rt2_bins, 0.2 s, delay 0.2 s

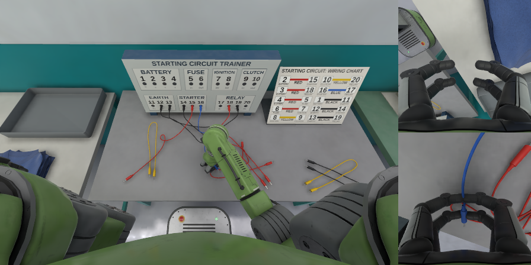R 351 -66 847, -5 -4 -100, 59 -81 0, 0, tips 19 -7 127, 18 3 127, -18 8 127, -18 -12 131. L 252 643 976, 6 -4 -100, 45 89 -1, 33, tips 19 25 131, 18 -24 131, -18 -24 131, -18 24 131. Base. Head 0 60. Camera 99 2 1592, 50 0 -87, 0 -100 0

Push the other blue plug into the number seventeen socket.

0 141 124 142 127 129 181 255 128 128 128 128 128 128 128 128 128 128 128 128 128 128 128 128 128 128 189 128 128 128 128 128 128 128 128 128 128 128 128 128 128 128 128 128
